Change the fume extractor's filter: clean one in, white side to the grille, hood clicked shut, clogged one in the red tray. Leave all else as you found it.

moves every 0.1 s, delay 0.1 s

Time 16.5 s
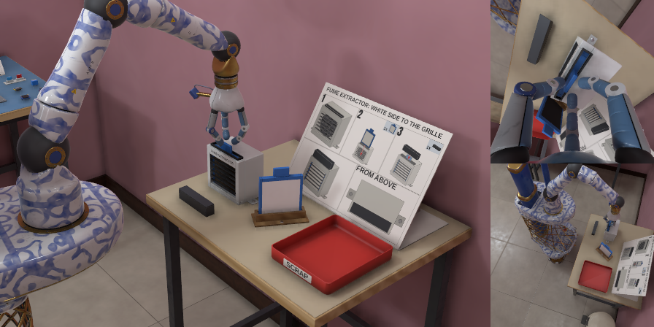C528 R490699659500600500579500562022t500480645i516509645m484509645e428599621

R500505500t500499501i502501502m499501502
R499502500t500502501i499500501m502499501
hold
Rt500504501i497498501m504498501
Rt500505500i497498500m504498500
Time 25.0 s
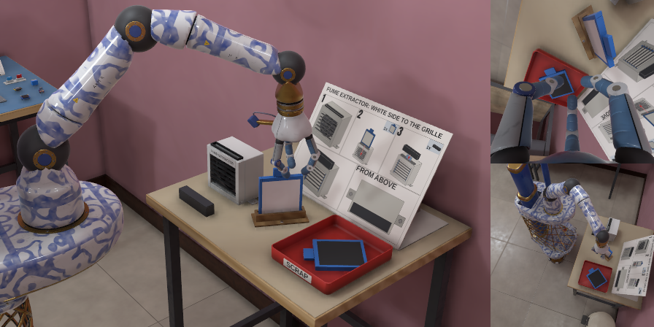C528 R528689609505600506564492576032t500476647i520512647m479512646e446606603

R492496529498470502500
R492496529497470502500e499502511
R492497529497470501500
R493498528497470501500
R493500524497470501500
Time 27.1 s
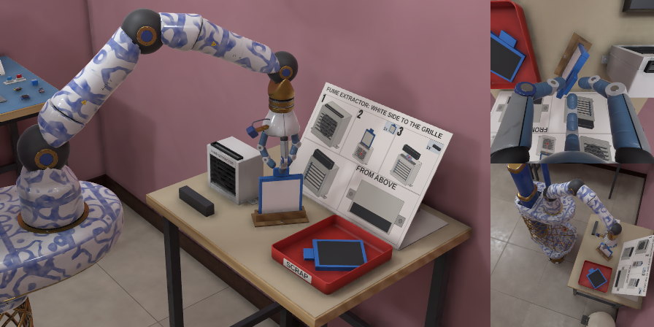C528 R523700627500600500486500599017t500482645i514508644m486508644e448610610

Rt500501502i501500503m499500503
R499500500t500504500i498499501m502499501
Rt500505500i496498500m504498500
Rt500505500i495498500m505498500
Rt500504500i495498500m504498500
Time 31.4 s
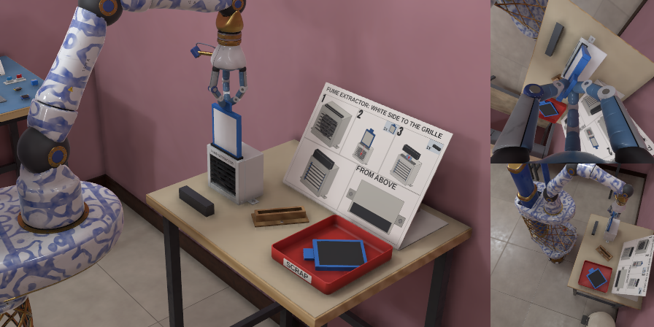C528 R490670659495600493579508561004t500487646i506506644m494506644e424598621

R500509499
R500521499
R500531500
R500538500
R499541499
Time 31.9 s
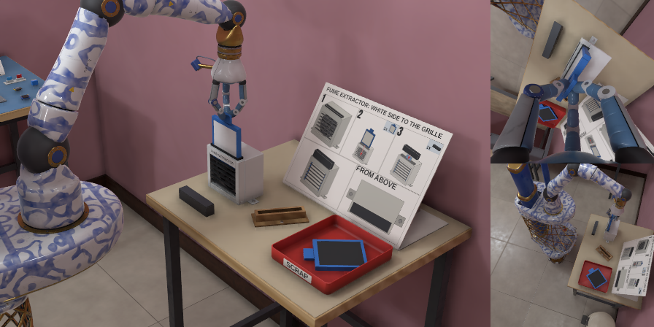C528 R490686658494600493579509561004t500487646i506506644m494506644e425599623

R499540498
R499532499
R499523499
R499516499
R499511499
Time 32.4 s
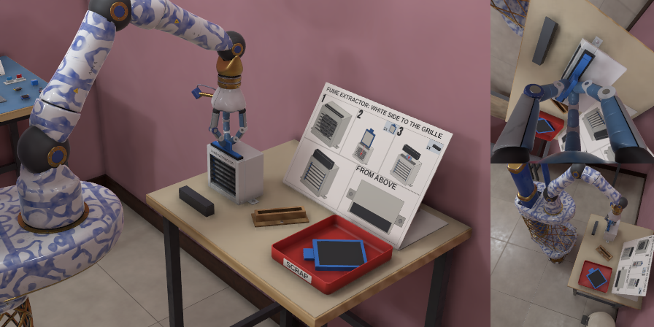C528 R489700658495600493579508561004t500487646i506506644m494506644e429602626

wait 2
Rt500508496i495494496m505494497
Rt500503499i498498499m502498499
Rt500499500i501500500m499500500
R500498499t500498500i501500500m499500500
R500492499t500498500i502500500m498500500
R498485498t500497500i502500500m498500500
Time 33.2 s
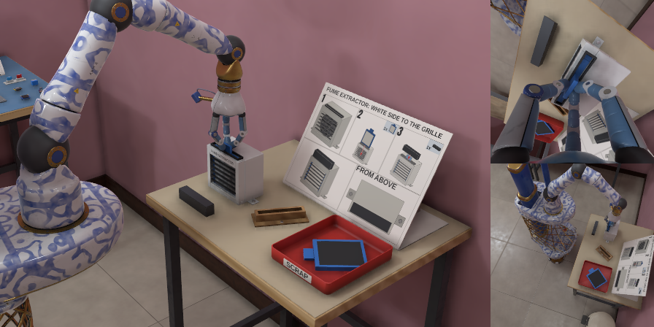C528 R490699658495600493579508561009t500485646i508508645m492508644e428602626

R490478493501500500500t500494500i506502500m494502500
R481476486502500499500t500489500i515506501m486505501
R470485476502500499500t500485500i518508501m482508502
R463500471502500499500t500486500i516507501m484507502
R466519474502500499500
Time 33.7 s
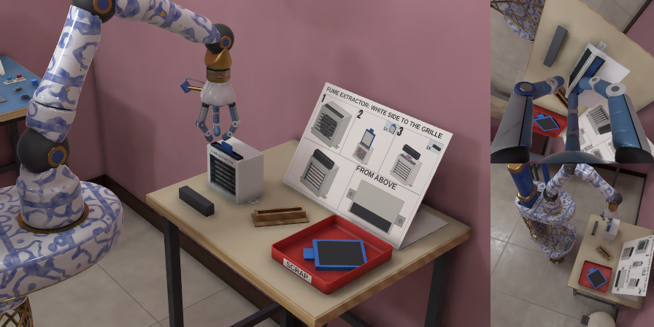C528 R477692649497600497579504562043t500469647i525515646m475515646e416592614

R474535480501500499500i505502501
R486546489501500499500
R496549496502500499500
R500545499m499501500
R500537500
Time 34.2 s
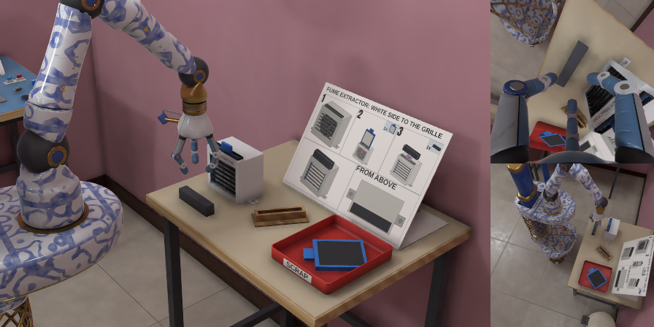C528 R470715643499600500579501562053t500465646i530517647m471517646e420594617

R500524500
R500512500
R500506500
hold
hold
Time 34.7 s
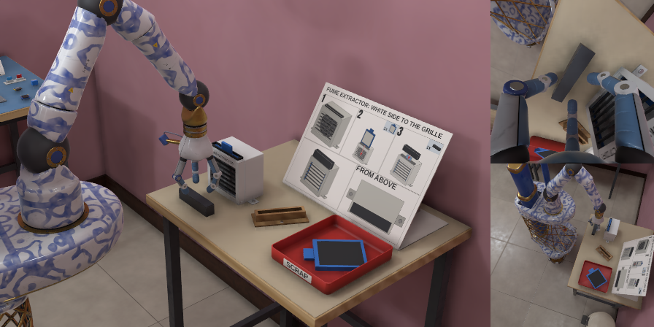C528 R470723643499600500579501562053t500465646i530517647m470518646e424597620

hold
R501505500500499499500
R501510500t500503500i498498500m502499500
R501515500t500502499i497498499m502498499
R500517500501500499500t500506498i491495497m508495498
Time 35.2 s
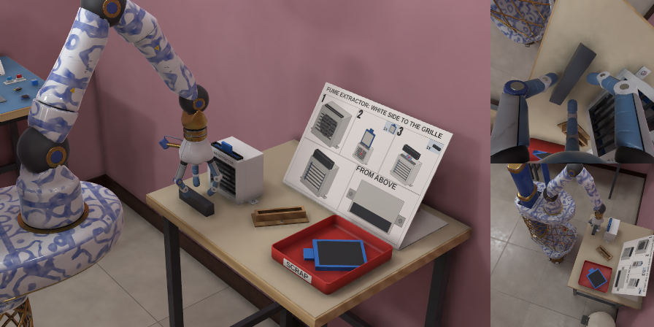C528 R470727643500600500578500562050t500467646i528516646m471517646e426599622

R500515501t500501500i499500500m500499500
R500511500t500504500i496498499m504498499
R500506500t500499501i501501501m499501501
R500502500t500505501i496497501m505497501
Rt500508501i498499501m507496501
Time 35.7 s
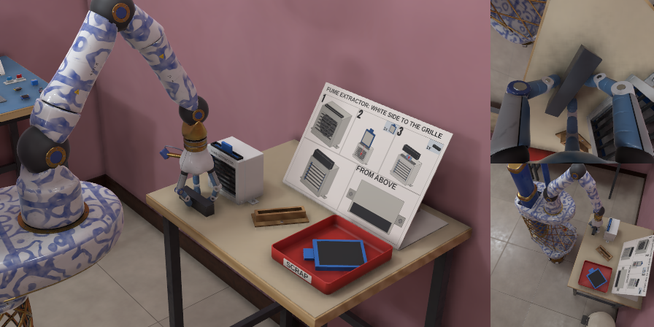C528 R470732643501600501578499562041t500471646i524514646m475515646e429601624

R500500500t500504501i497498501m503498501
Rt500499500i501500500m504498500
Rt500505498i495497498m504497498
Rt500511496i489493495m511493495
R500498500t500516494i484490492m516490492
R500494500m514490493
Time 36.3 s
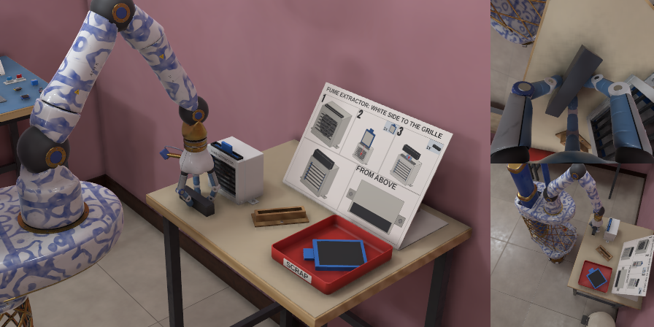C528 R470732643501600501578499562026t500475647i515512644m485512644e429601623

R500485500499500501500t500516493i492491496m508490495e489494500
R499475500t500515494i498491499m502490498e484490496
R499463501499500501500i500491499m500490498
R500453500499500502500
R500449500498501502500t500516493i500489497m500488497
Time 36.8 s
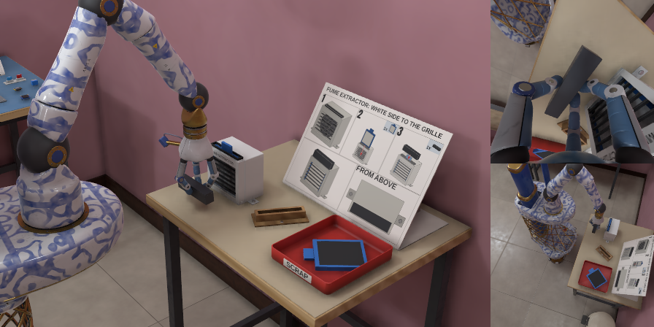C528 R470716643499600500578501562022t500475647i511511643m489511643e420595618

R501448501
R506449504498500502500i501489498m499488498
R513453509t500516494i494493496m506492496
R525467519498500502500
R535483527498500503500
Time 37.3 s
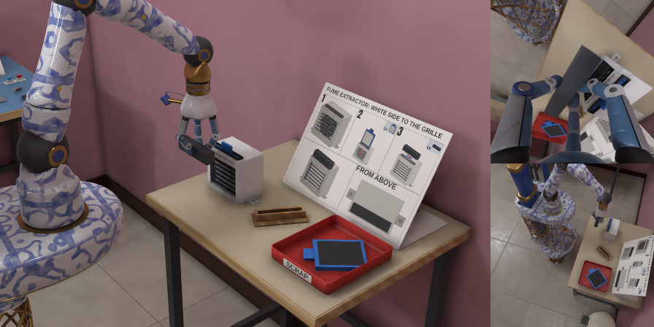C528 R476690648496600497578505562021t500474647i511511643m490511643e415591614

R538495530
R534503526499500501500
R522512517
R511519509
R504516502
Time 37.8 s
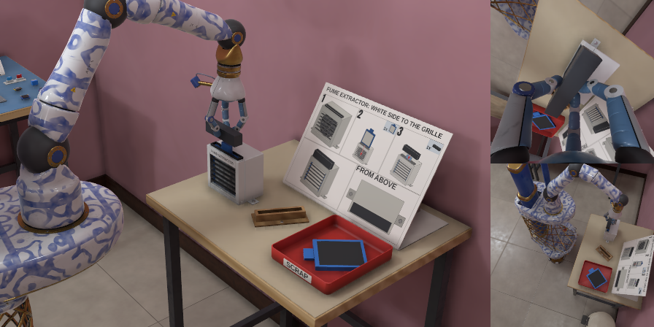C528 R490694659493600495578509562021t500475647i511511643m490511643e428601625

R501511500
R500506500
R500503500
hold
hold
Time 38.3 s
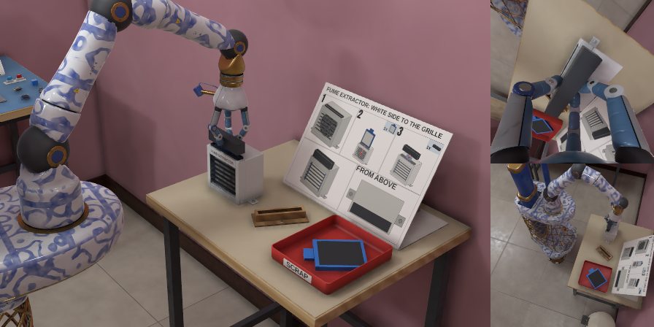C528 R490697659494600495578508562021t500475647i511511643m490511643e429602626

hold
R500501500
R500503500500500501500
R500504499500499501500
R500504499
R500504500
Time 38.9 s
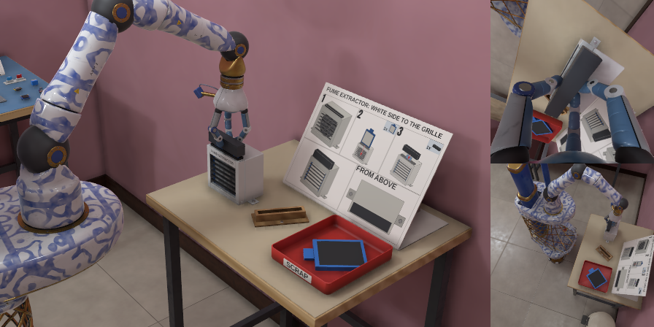C528 R490699659493600495578509562021t500475647i511511643m490511643e430603626

R500504500
R500503500
R500503500
R500504500
R500504500
